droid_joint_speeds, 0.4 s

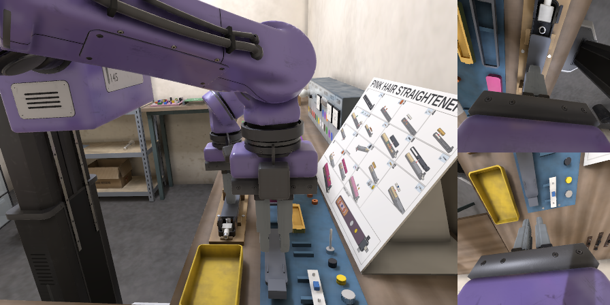R joints 116 73 50 116 64 87 -74, 438 -335 121, 0 0 -100, 100 -3 0, 13. L joints 85 7 70 100 56 84 -19, 356 -65 43, 1 0 -100, -100 2 -1, 0. Torso joints 784. Base. Camera 423 -661 348, -10 94 -32, 99 9 -7

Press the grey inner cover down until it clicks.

[-0.01, -0.01, 0.00, -0.03, 0.02, -0.01, -0.01, 0.86, -0.06, -0.03, -0.04, -0.08, -0.02, -0.05, -0.01, 1.00, -0.001, 0.000, 0.000, 0.000]
